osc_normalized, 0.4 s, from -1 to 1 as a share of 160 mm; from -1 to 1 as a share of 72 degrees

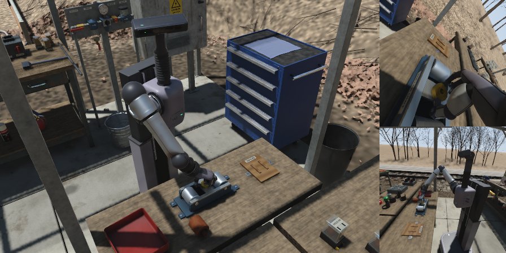R 466 -183 928, 1 0 -100, 59 81 0, 19, tips 13 17 91, 14 59 91, 5 38 53, -8 35 48. Base. Camera 1053 -826 1870, -58 56 -59, 72 69 -4

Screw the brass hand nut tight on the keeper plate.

[-0.012, -0.006, -0.005, -0.001, 0.008, -0.635, 0.90, 0.000, 0.000, 0.000, 0.000, 0.000, 0.000, 0.000, 0.000, 0.000, 0.000, 0.006, -0.005, 0.000, 0.000, 0.000]
